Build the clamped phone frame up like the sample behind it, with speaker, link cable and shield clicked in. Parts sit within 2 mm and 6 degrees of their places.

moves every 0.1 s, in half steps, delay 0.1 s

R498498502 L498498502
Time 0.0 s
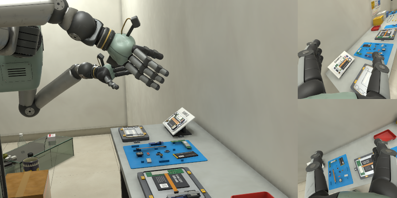C512 R507529496586550515498532405126t500425645i523574647m500574647r477574647e381492447 L477552625582507443446543428126t500576645i523426647m500426647r477426647e356590666

B501497500
B503488500
R498498500 B506475500
B508463501
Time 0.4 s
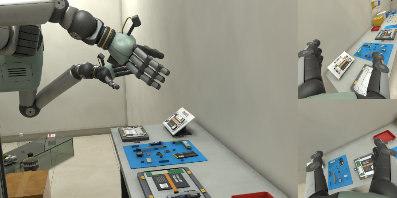C512 R508528495586550514498531405126t500425645i523574647m500574647r477574647e382492445 L478552623582506443446543428126t500576645i523426647m500426647r477426647e358590664

B510453501
B512446501
B514441501
B514439501
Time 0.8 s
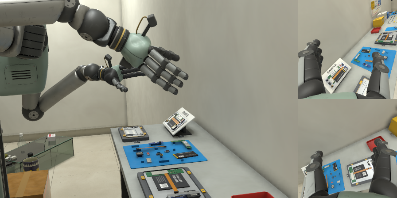C512 R520529475586550515498532405126t500425645i523574647m500574647r477574647e392492428 L489552603582507443446543428126t500576645i523426647m500426647r477426647e367590647

L498500502 B514440501
B513443501
B512449501
B510458501
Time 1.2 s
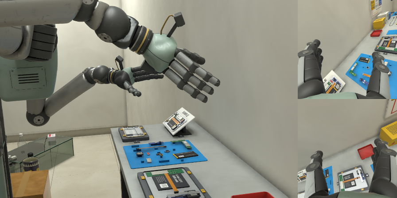C512 R533529452585550515498532405126t500425645i523574647m500574647r477574647e406492405 L502553580582507443446543428126t500576645i523426647m500426647r477426647e380590623

B508467501
B505478500
hold
hold
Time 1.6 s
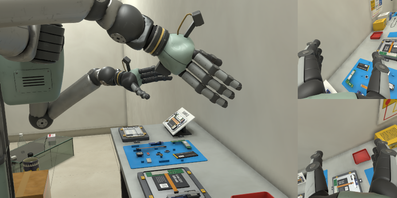C512 R540529441585550515498532405126t500425645i523574647m500574647r477574647e414492391 L509553569582507444447543427126t500576645i523426647m500426647r477426647e387590610

hold
hold
hold
hold
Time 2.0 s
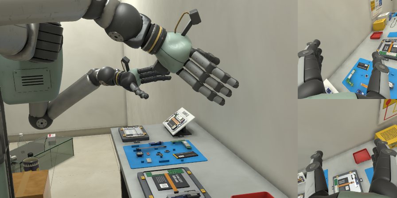C512 R539528442585550515498532405126t500425645i523574647m500574647r477574647e414492391 L507552571582507444447543427126t500576645i523426647m500426647r477426647e387590610

hold
hold
hold
hold
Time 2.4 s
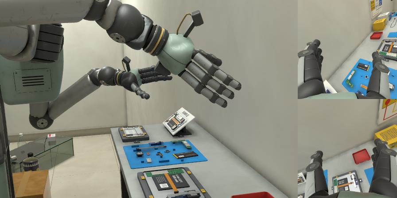C512 R539529441585550515498532405126t500425645i523574647m500574647r477574647e414492391 L508552570582507444447543427126t500576645i523426647m500426647r477426647e387590610

hold
Li500496498r500496498
Li500487494r500487494
Li500481490r500481490
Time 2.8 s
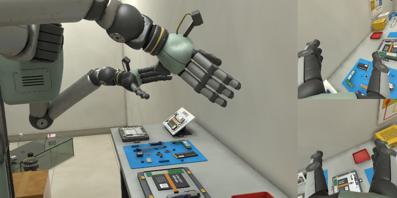C512 R539529441585550515498532405126t500425645i523574647m500574647r477574647e414492391 L508552570582507444447543427126t500576645i523424646m500426647r477424646e387590610

Li500477486r500477486
Li500483488r500483488
hold
hold
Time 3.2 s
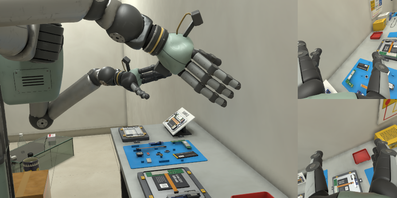C512 R539529441585550515498532405126t500425645i523574647m500574647r477574647e414492391 L508552570582507444447543427126t500576645i523400631m500426647r477400631e387590610

hold
L498500500504504496500t500498500m500502500
L498502498508510492500t500495500m500505500
L500508496515518484500t500492500m500508500
L500512492521524479500t500490500m500509500
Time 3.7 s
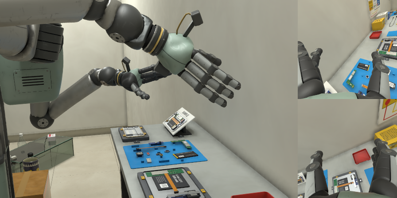C512 R539529441585550515498532405126t500425645i523574647m500574647r477574647e414492391 L508553569580506441445547431126t500573645i523398630m500429647r477398630e388590611

L498516488527532471500t500490500m500510500
L498518486533538465500t500491500m500510500
L498518488535538463500t500493500m500511500
L496518490535538463500t500494500m500511500
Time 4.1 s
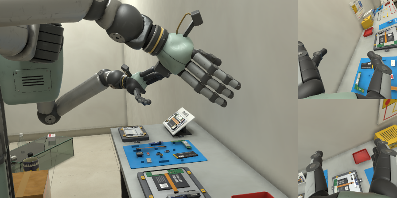C512 R539529441585550515498532405126t500425645i523574647m500574647r477574647e414492391 L508556566566505425445571456103t500562646i523398630m500441647r477398630e395588621

L494518490537540461500t500494499m500511500
L494518490535538461500t500493499m500511496
L494520490535538459500t500493499m500511491e562458556
L492520492535538461500t500492500m500511488e562448562
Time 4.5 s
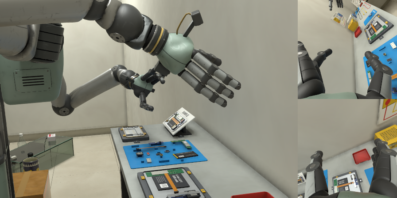C512 R539529441585550515498532405126t500425645i523574647m500574647r477574647e414492391 L508560563547511412458590489086t500556645i523398630m500453647r477398630e407581633

L492520494537538461500t500491498m500510488e562436564
L494520496537538461500t500491495m500510492e564430560
L492522496537538461500t500491491m500510496e562426552
L492522498535538463500t500491488m500509498e562426544
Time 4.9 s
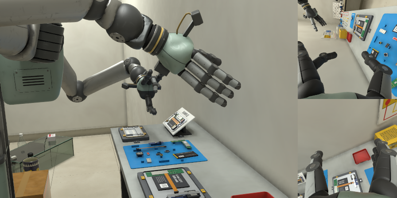C512 R539529441585550515498532405126t500425645i523574647m500574647r477574647e413492391 L506566561523528407493596527058t500545643i523398630m500469632r477398630e420568646

L494522500537540463500t500490488e565418540
L494524502537540463500t500490492m500504500e565418530
L496524504537540465500t500492496e561418520
L496526506539540465500t500493499e562414514
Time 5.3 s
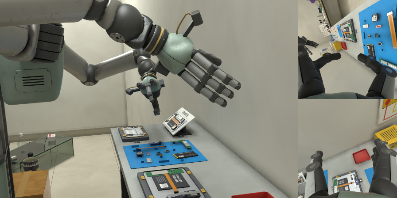C512 R539529441585550515498532405126t500425645i523574647m500574647r477574647e413492391 L505572560507549413530582549037t500532630i523398630m500478630r477398630e433551655

L498528508539540467500t500494500e562412508
L498530510541542469500m500501499e560416498
L498530514541542471500t500494499i500501501m500507497r500501501e560418488
L499532516543542473500t500498500i500500499m500499500r500500499e557416482
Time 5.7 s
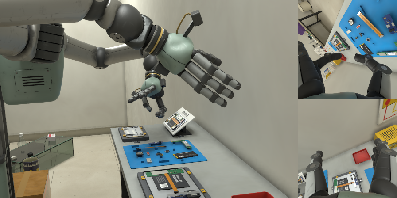C512 R539529441585550515498532405126t500425645i523574647m500574647r477574647e413492391 L505579562498572431564554555029t500525628i523398630m500479631r477398630e446533657

L501538518545542476500t500498499i500501500m500504499r500501500e563412470
L501540522545540478500t500500501i500498498m500497502r500498498e563410462
L503544526547540480500i500498498r500498498e560420452
L503548528549538484500m500497501e562430440
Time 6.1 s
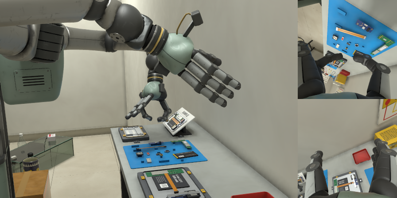C512 R539529441585550515498532405126t500425645i523574647m500574647r477574647e413492391 L505587567496591460587523543023t500522628i523401633m500482630r477401633e459514651

L503548526544532490500i500496496r500496496e556446436
L503542524536526491500i500496496r500496496e546456438
L501530520526518495500e532474453
L500518514516510497500e521488465
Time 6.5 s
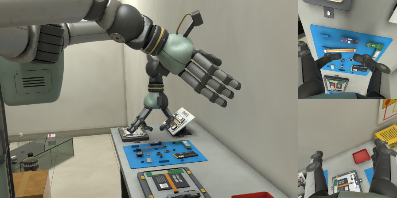C512 R540529441585550515498532405126t500425645i523574647m500574647r477574647e413492391 L507598574499600492597503524026t500523629i523401633m500479631r477401633e471502638

L498510506508506500500e513500480
L498500502502502500500
hold
hold
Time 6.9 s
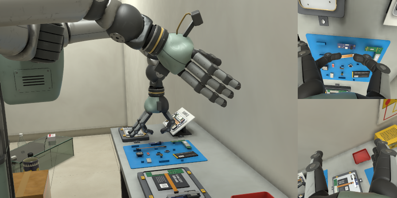C512 R539529441585550515498532405126t500425645i523574647m500574647r477574647e413492391 L507601575500600500598500519026t500523629i523401633m500479631r477401633e473500634

hold
hold
hold
L496500502
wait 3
L498500500
L498504500
L498510502
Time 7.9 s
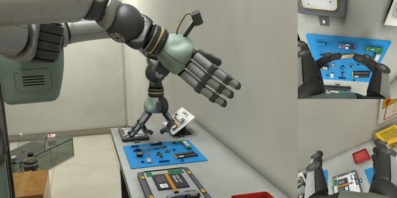C512 R539529441585550515498532405126t500425645i523574647m500574647r477574647e413492391 L507601575500600500598500519026t500523629i523401633m500479631r477401633e473501634

L498512502
L500510502500500498500
L500510502
L498510500
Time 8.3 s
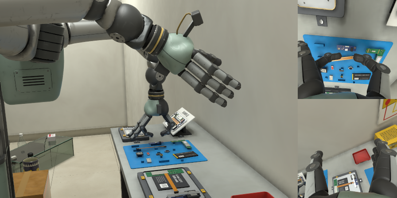C512 R539529441585550515498532405126t500425645i523574647m500574647r477574647e413492391 L508603576500600500598500519026t500523629i523401633m500479631r477401633e473502634

L498510500
L500508502500502498500
L500510502
L498510502
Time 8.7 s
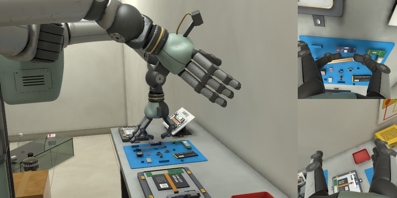C512 R539529441585550515498532405126t500425645i523574647m500574647r477574647e413492391 L508606575501600500598499518026t500523629i523401633m500479631r477401633e474503634

L498510502
L500510502
L500508502
L498506502
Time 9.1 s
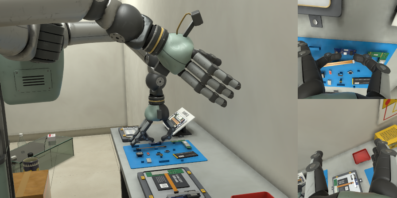C512 R539529441585550515498532405126t500425645i523574647m500574647r477574647e413492391 L508608576501600500598499518026t500523629i523401633m500479631r477401633e474505633

L498504500
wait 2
Lt500499500
Lt500496500m500504500
Lt500495500m500505500
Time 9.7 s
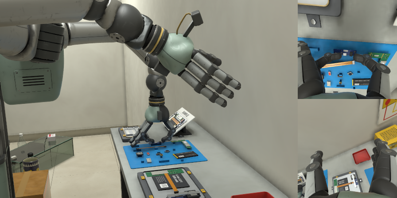C512 R539529441585550515498532405126t500425645i523574647m500574647r477574647e413492391 L508609576501600500598499518026t500523629i523401633m500479631r477401633e474506633

Lm500505500
Lt500496500m500505500
Lm500505500
Lt500501499i500496497m500502499r500496497
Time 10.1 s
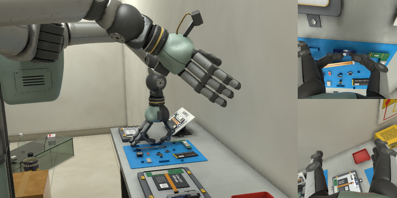C512 R539529441585550515498532405126t500425645i523574647m500574647r477574647e413492391 L508609576501600500598499518018t500519629i523401633m500483631r477401633e474506633

Lt500499498i500499499m500505497r500499499
L498500502i500502502m500504497r500502502
Lt500497498i500505504m500505498r500505504
Li500506505r500506505
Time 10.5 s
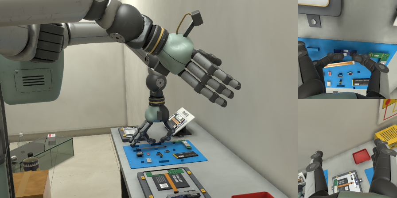C512 R539529441585550515498532405126t500425645i523574647m500574647r477574647e413492391 L508609576501600500598499518017t500520629i523401632m500485631r477401632e474506633

hold
hold
L498490502
L496482502500500498500
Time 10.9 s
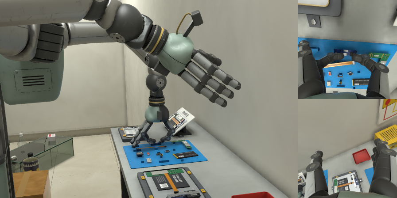C512 R539529441585550515498532405126t500425645i523574647m500574647r477574647e413492391 L508609576501600500598499518017t500519629i523406636m500485631r477406636e474506633

L486472512498500490500
L471468527499500482500
L450470544499500478500
L438478556501500480500
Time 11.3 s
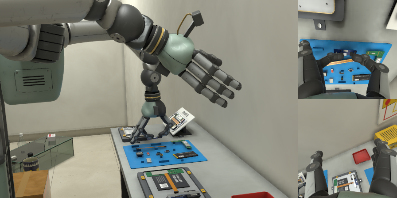C512 R540529441585550515498532405126t500425645i523574647m500574647r477574647e413492391 L506604578508600500598492518017t500519629i523407637m500485631r477407637e470503639

L434488564502500496500e444486560
L436498562502500512500e452486546
L452506546499500520500e469500527
L467512533497500522500e481508515
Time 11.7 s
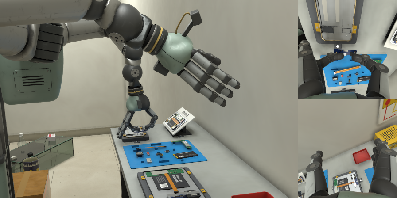C512 R539528442585550515498532405126t500425645i523574647m500574647r477574647e413492391 L494601589514599500597486518017t500519629i523407637m500485631r477407637e458500652

L481516519497500516500
L492516510500500508500
L494510504
hold
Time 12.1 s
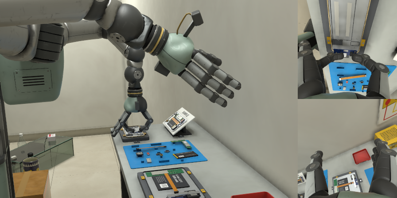C512 R540529441585550515498532405126t500425645i523574647m500574647r477574647e413492391 L488604596502600499598499518017t500519629i523407637m500485631r477407637e455502655

L498500500
hold
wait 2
L500498502
hold
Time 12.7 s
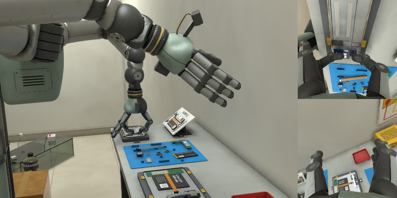C512 R539529441585550515498532405126t500425645i523574647m500574647r477574647e413492391 L487605596501600499598499518017t500519629i523407637m500485631r477407637e455502655

hold
hold
L498502502
L500506504
L500508504498500502500
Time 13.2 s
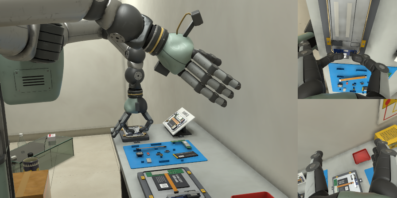C512 R539529441585550515498532405126t500425645i523574647m500574647r477574647e413492391 L488605596501600499598499518017t500519629i523407637m500485631r477407637e455502655

L498510502
L496510500
hold
L498500502
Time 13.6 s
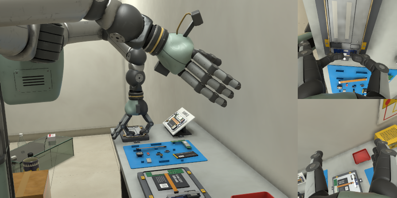C512 R539529441585550515498532405126t500425645i523574647m500574647r477574647e413492391 L488608596500600498598500518017t500519629i523407637m500485631r477407637e456504655

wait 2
Lt500498499m500504498
L498500500t500499500m500501500
Lt500501500m500499500
L498500502
L498500502t500502500m500498500
Lt500503500i500496497m500496500r500496497
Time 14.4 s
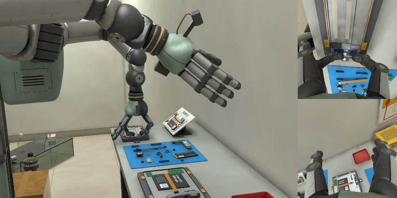C512 R539529441585550515498532405126t500425645i523574647m500574647r477574647e413492391 L488608596500600499598500518018t500520629i523407637m500484631r477407637e456504655

Lt500501500i500494495r500494495
Lt500501500
Li500496496r500496496
hold
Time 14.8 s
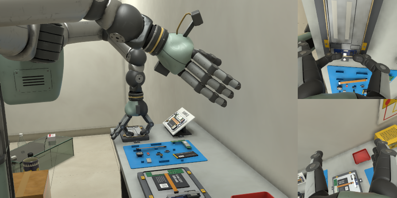C512 R539529441585550515498532405126t500425645i523574647m500574647r477574647e413492391 L488608596500600499598500518024t500522629i523403634m500480631r477403634e456504655

Lt500501500i500496497m500499499r500496497
L498488502500500498500t500502500m500498499
L498478498500500494500m500498500
L499476476503500476500i500496496r500496496
L498476452503500458500i500496496r500496496
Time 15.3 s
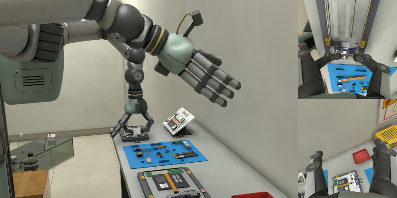C512 R539529441585550515498532405126t500425645i523574647m500574647r477574647e413492391 L488605595504600499598496518027t500523629i523401633m500479631r477401633e455503655

L497478426498500446500
L499482406490502446500e543516461
Re504500500 L502486394487504466500e562516438
L508490390488504492500e571510420
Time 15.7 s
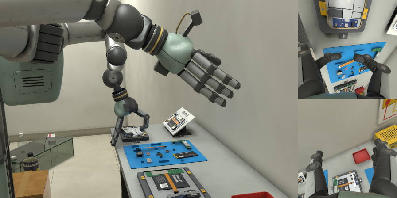C512 R539529441585550515498532405126t500425645i523574647m500574647r477574647e413493391 L489602581537593497592464518028t500523629i523401633m500478631r477401633e460504650

L512498388493504520500e573496404
L512506394503504542500e570490390
L509506416510502548500
L504510440514500545500e543492403
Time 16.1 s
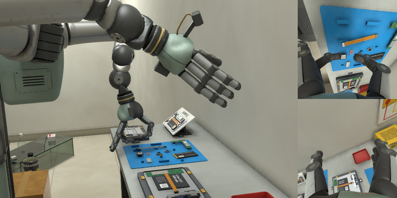C512 R540529441585550515498532405126t500425645i523574647m500574647r477574647e413492391 L491601554522597493596479516028t500523629i523401633m500478631r477401633e476504630

L501516466511500532500e529488425
L499514484505500516500e516488457
Re500500498 L498508496502500506500
hold
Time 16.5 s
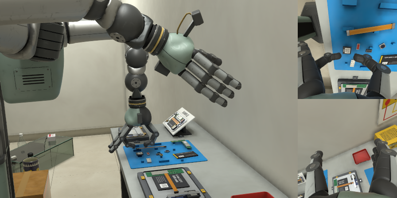C512 R540529441585550515498532405126t500425645i523574647m500574647r477574647e413491391 L492604547503600500599497516028t500523629i523401633m500478631r477401633e483502614

hold
L500496500
L498500500
L498504500
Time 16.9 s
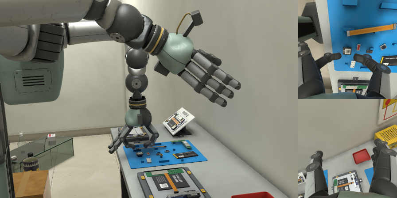C512 R539529441585550515498532405126t500425645i523574647m500574647r477574647e413492391 L492605547502600501599498516028t500523629i523401633m500478631r477401633e483503613

L498508502
L498510502
L496510500
L496510500
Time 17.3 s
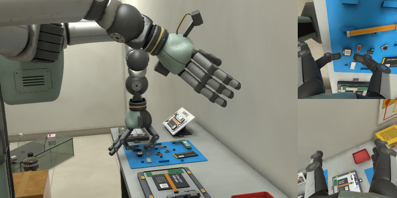C512 R539529441585550515498532405126t500425645i523574647m500574647r477574647e413492391 L492607547502600500599498516028t500523629i523401633m500478631r477401633e483504613

L498510500
L498510500
L498508502
hold
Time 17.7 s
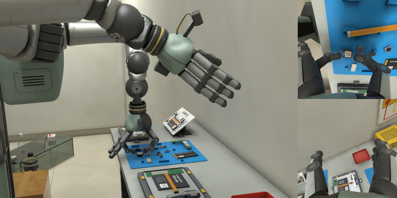C512 R539529441585550515498532405126t500425645i523574647m500574647r477574647e413492391 L492609547502600501599498516028t500523629i523401633m500478631r477401633e483506612

hold
Lt500499500m500501500
Lt500495500m500504500
Lm500505500
Lm500505500
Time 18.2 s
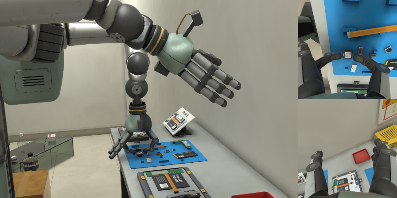C512 R539529441585550515498532405126t500425645i523574647m500574647r477574647e413492391 L492610547502600501599498516025t500522629i523401633m500479631r477401633e483506612

Lt500497500m500505500
Lt500497500m500505500
Lt500501499m500502499
Lt500499498i500498499m500504497r500498499
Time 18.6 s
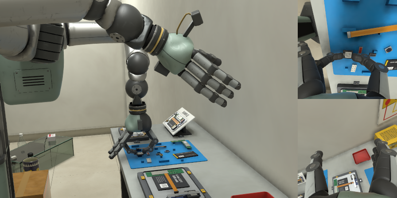C512 R539529441585550515498532405126t500425645i523574647m500574647r477574647e413492391 L492610547502600500599498516018t500519630i523401633m500484631r477401633e483506612

Li500501501r500501501
Lt500497498i500503502m500505498r500503502
Li500504503r500504503
Li500504503r500504503
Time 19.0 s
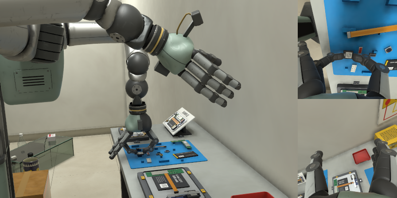C512 R539529441585550515498532405126t500425645i523574647m500574647r477574647e413492391 L492610547502600501599498516018t500520629i523402633m500485630r477402633e483506612

Li500505504r500505504
hold
L498492500
L498482502i500499499r500499499
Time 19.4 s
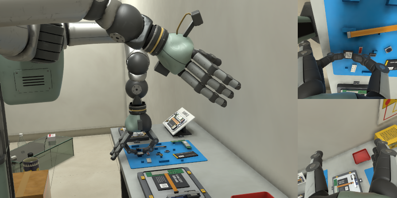C512 R539529441585550515498532405126t500425645i523574647m500574647r477574647e413492391 L492610547502600501599498516018t500520629i523408638m500485631r477408638e483506612

L496474514496500490500
L493470532491500478500
L486472546487500470500i500501501r500501501e472476571
L482478553487498466500
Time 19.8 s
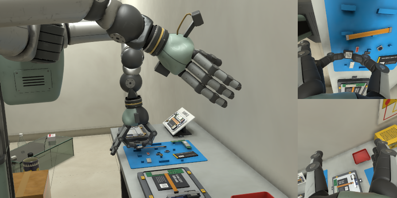C512 R540529441585550515498532405126t500425645i523574647m500574647r477574647e413492391 L491605550510600497598491516018t500520629i523407637m500485631r477407637e481503618

L478482567491498466500
L475484579495498466500i500499499r500499499
L475486591501498474500
L473490599508496488500
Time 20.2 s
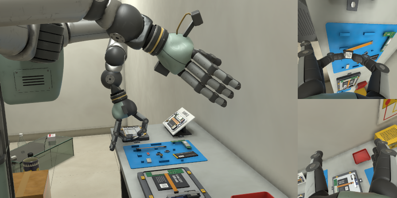C512 R539529441585550515498532405126t500425645i523574647m500574647r477574647e413492391 L487600566537593491592465518018t500520629i523408638m500485631r477408638e472501636

L475496599512496506500e440478566
L481502591511498524500
L485504578509498534500
L488506564507498536500
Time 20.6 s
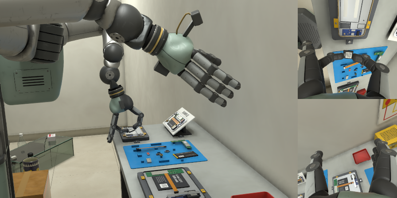C512 R539529441585550515498532405126t500425645i523574647m500574647r477574647e413492391 L483600585532595498593469518018t500520629i523410639m500485631r477410639e458498652

L490512550503498534500
L493516540501500530500
L493518526499500522500
L495520516500500514500
